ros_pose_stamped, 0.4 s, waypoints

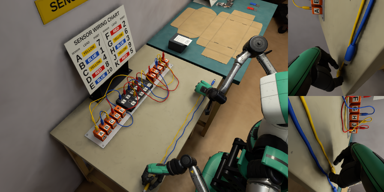R 471 -189 865, 0 -73 -69, 100 0 0, 11, tips 15 29 124, 15 65 125, 6 44 74, -10 40 66, -22 39 59. L 458 463 865, 2 73 -68, -100 2 -1, 10, tips 15 -29 124, 15 -65 125, 6 -43 74, -10 -40 66, -22 -39 60. Base. Camera 346 692 1805, 33 -53 -78, -84 -55 2
right_pose: {position: {x: 0.4715, y: -0.1890, z: 0.8652}, orientation: {x: 0.651, y: 0.648, z: -0.280, w: 0.281}}
right_gripper: {position: 0.0107}
right_thumb: {thumb_x: 0.0150, thumb_y: 0.0285, thumb_z: 0.1242}
right_index: {index_x: 0.0153, index_y: 0.0648, index_z: 0.1253}
right_middle: {middle_x: 0.0062, middle_y: 0.0437, middle_z: 0.0740}
right_ring: {ring_x: -0.0098, ring_y: 0.0404, ring_z: 0.0659}
right_little: {little_x: -0.0215, little_y: 0.0389, little_z: 0.0595}
left_pose: {position: {x: 0.4578, y: 0.4627, z: 0.8655}, orientation: {x: -0.645, y: 0.653, z: 0.277, w: 0.285}}
left_gripper: {position: 0.0104}
left_thumb: {thumb_x: 0.0151, thumb_y: -0.0287, thumb_z: 0.1244}
left_index: {index_x: 0.0155, index_y: -0.0651, index_z: 0.1255}
left_middle: {middle_x: 0.0062, middle_y: -0.0432, middle_z: 0.0739}
left_ring: {ring_x: -0.0100, ring_y: -0.0402, ring_z: 0.0660}
left_little: {little_x: -0.0216, little_y: -0.0390, little_z: 0.0596}
base: {forward: 0.0000, left: 0.0000, turn_left: 0.000}

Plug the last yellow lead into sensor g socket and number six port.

right_pose: {position: {x: 0.4713, y: -0.1892, z: 0.8602}, orientation: {x: 0.653, y: 0.647, z: -0.277, w: 0.281}}
right_gripper: {position: 0.0099}
right_thumb: {thumb_x: 0.0160, thumb_y: 0.0295, thumb_z: 0.1244}
right_index: {index_x: 0.0152, index_y: 0.0636, index_z: 0.1252}
right_middle: {middle_x: 0.0061, middle_y: 0.0439, middle_z: 0.0735}
right_ring: {ring_x: -0.0098, ring_y: 0.0400, ring_z: 0.0664}
right_little: {little_x: -0.0211, little_y: 0.0398, little_z: 0.0589}
left_pose: {position: {x: 0.4579, y: 0.4626, z: 0.8613}, orientation: {x: -0.644, y: 0.654, z: 0.277, w: 0.285}}
left_gripper: {position: 0.0095}
left_thumb: {thumb_x: 0.0154, thumb_y: -0.0299, thumb_z: 0.1243}
left_index: {index_x: 0.0153, index_y: -0.0636, index_z: 0.1255}
left_middle: {middle_x: 0.0058, middle_y: -0.0435, middle_z: 0.0736}
left_ring: {ring_x: -0.0100, ring_y: -0.0401, ring_z: 0.0660}
left_little: {little_x: -0.0214, little_y: -0.0390, little_z: 0.0597}
